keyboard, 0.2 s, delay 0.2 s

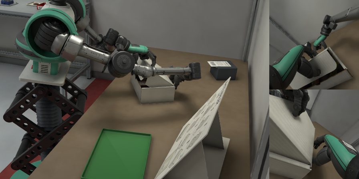R 215 693 1477, -23 92 31, -9 -33 94, 35, tips 15 21 124, 24 72 126, 7 72 125, -10 40 66, -22 39 60. L 80 599 1459, 35 93 6, -92 36 -17, 50, tips 15 -12 124, 23 -77 126, 6 -78 125, -10 -41 61, -22 -40 55. Base. Camera 748, 2 44 90, 100 -4 0

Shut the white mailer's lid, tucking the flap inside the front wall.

R> x1 L> a6 f12 s1 k1 j5 x1 thumb 0 1 0 ring 0 0 1 little 1 1 1
